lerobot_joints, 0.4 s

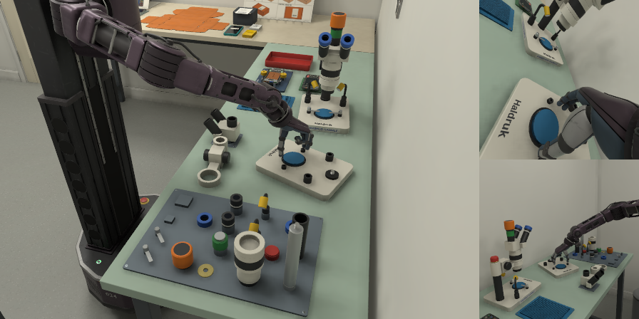R joints 82 26 -112 65 88 -27 -3, 630 -81 54, 8 -9 -99, 71 71 -1, 70, tips 13 -2 104, 20 80 105, 5 81 106, -9 33 55, -18 33 50. Torso joints 691. Base. Camera 732 -965 651, -23 78 -59, 96 28 0
{"j1.pos": 81.9, "j2.pos": 25.6, "j3.pos": -111.6, "j4.pos": 65.3, "j5.pos": 87.7, "j6.pos": -27.2, "j7.pos": -2.9, "grip.pos": 87, "thumb_x.pos": 12.9, "thumb_y.pos": -2.2, "thumb_z.pos": 104.4, "index_x.pos": 19.8, "index_y.pos": 80.4, "index_z.pos": 105.4, "middle_x.pos": 5.0, "middle_y.pos": 81.0, "middle_z.pos": 105.6, "ring_x.pos": -8.5, "ring_y.pos": 33.5, "ring_z.pos": 55.2, "little_x.pos": -18.1, "little_y.pos": 32.7, "little_z.pos": 49.9, "t1.pos": 690.7, "forward.pos": 0.0, "left.pos": 0.0, "turn_left.pos": 0.0}

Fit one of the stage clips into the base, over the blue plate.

{"j1.pos": 82.9, "j2.pos": 35.6, "j3.pos": -110.6, "j4.pos": 75.6, "j5.pos": 89.1, "j6.pos": -27.2, "j7.pos": -11.3, "grip.pos": 50, "thumb_x.pos": 12.9, "thumb_y.pos": 15.0, "thumb_z.pos": 104.6, "index_x.pos": 19.9, "index_y.pos": 63.6, "index_z.pos": 105.6, "middle_x.pos": 5.0, "middle_y.pos": 64.3, "middle_z.pos": 105.7, "ring_x.pos": -8.5, "ring_y.pos": 33.5, "ring_z.pos": 55.4, "little_x.pos": -17.9, "little_y.pos": 32.8, "little_z.pos": 50.1, "t1.pos": 690.7, "forward.pos": 0.1, "left.pos": -0.1, "turn_left.pos": 0.0}
